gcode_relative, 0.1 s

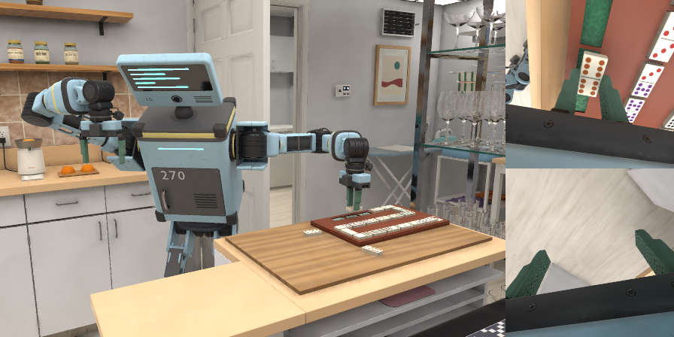R 396 -172 263, 0 0 -100, 0 100 0, 110. L 131 619 67, 1 -1 -100, 81 58 0, 26. Base. Camera 1584 474 470, -97 -14 -18, -15 99 -1

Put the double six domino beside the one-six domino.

T2 G91 G1 X-12.1 Y12.1 Z-2.7 A0.0 B-0.1 C0.2 S14.8
